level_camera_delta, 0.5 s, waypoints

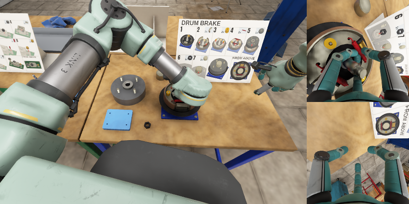R 432 399 367, 18 91 38, 79 -36 50, 56, tips 0 -36 146, 31 18 147, -31 18 147. L 126 479 422, 3 74 67, 4 -67 74, 6, tips 0 18 147, 6 -5 146, -5 -5 146. Base. Head 13 54. Camera 564, 0 81 59, 100 0 0

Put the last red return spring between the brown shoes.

R500500500500500500499t500500500i500500500m500500500 L499498499498500500526t500505500i514493501m484492501 B500500500
